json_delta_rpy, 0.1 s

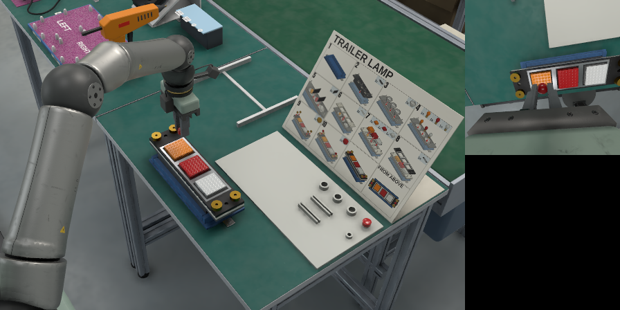R 563 375 135, 0 0 -100, -8 -100 0, 19. Base. Camera 38 -549 1089, 42 57 -70, 81 -59 1

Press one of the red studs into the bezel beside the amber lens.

{"arm": {"position": {"x": -2.2, "y": 18.2, "z": -3.8}, "rotation": {"roll": -0.1, "pitch": 0.3, "yaw": 0.9}, "grip": 0.00}}
